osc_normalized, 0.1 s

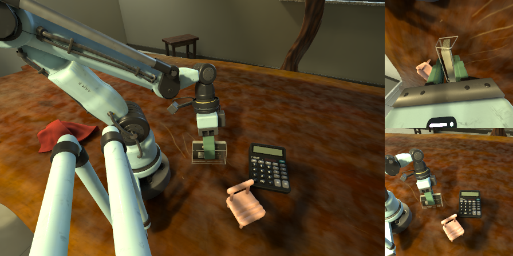R 191 -40 88, 0 -30 -96, 34 90 -28, 28. Camera 28 -360 476, 25 72 -65, 94 -33 0

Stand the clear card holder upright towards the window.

[0.013, 0.002, 0.003, 0.000, 0.000, 0.007, 1.00]
